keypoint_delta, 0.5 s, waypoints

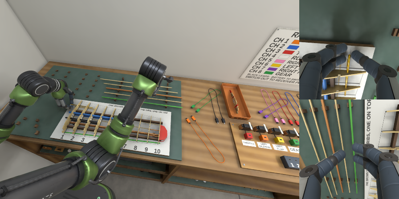R 35 507 453, 2 99 13, -14 13 -98, 11, tips 0 -15 145, 12 13 146, -12 14 147. L -407 601 430, 1 100 0, 15 0 99, 7, tips 0 13 146, 12 -12 147, -12 -12 146. Base. Camera 650, 3 79 62, 100 -4 0

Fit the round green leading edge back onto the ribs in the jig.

R500500500500499504499500496t500500500i500500500m500500500 L480500514500499505500499496t500499500i500500500m500500500 B500500500
